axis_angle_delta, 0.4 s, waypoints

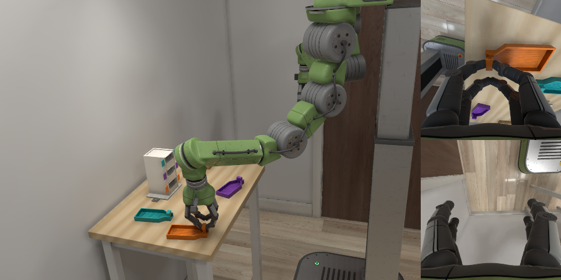R 270 -546 926, 0 0 -100, 0 100 0, 126, tips 18 -74 147, 18 74 147, -18 74 147, -18 -74 147. L 403 484 840, 4 -20 -98, 98 21 0, 4, tips 18 7 145, 18 -13 145, -18 -5 145, -18 4 145. Camera -48 1380 1502, 38 -85 -37, -92 -38 -9

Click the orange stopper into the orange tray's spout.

right position: 0.0 -0.1 0.0; rotation: 0.11 0.86 -0.51 0.1
left position: -0.3 -0.6 -2.6; rotation: -0.92 0.37 -0.10 0.4; gripper: 0.0; thumb: 0.0 -3.6 -2.7; index: 0.0 5.1 -4.2; middle: 0.0 4.6 -4.4; ring: 0.0 -4.6 -4.5
